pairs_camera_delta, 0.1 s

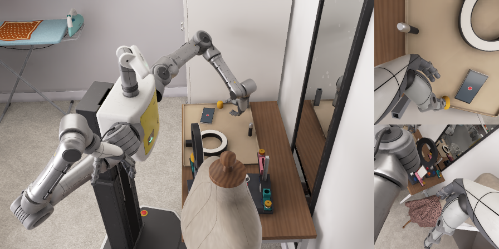R -246 167 1264, -5 88 48, 88 -19 43, 104, tips 9 -10 133, 25 112 135, 7 113 135, -11 113 131. L 247 -102 2243, -55 -2 84, -47 -82 -33, 52, tips 13 -17 134, 26 -85 135, 7 -85 135, -11 -43 71. Base. Camera 1515, -4 -76 -65

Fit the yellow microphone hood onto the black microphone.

R: position x=+0 y=+0 z=+0 thumb thumb_x=+0 thumb_y=+0 thumb_z=+0 index index_x=+0 index_y=+0 index_z=+0 middle middle_x=+0 middle_y=+0 middle_z=+0 ring ring_x=+0 ring_y=+0 ring_z=+0 | L: position x=-17 y=-9 z=+29 rotation rx=+5.3 ry=-7.4 rz=-21.1 grip=+1 thumb thumb_x=+0 thumb_y=+0 thumb_z=+0 index index_x=+0 index_y=+0 index_z=+0 middle middle_x=+0 middle_y=+0 middle_z=+0 ring ring_x=+0 ring_y=-1 ring_z=+0 | base forward=+0 left=+0 turn_left=+0.0
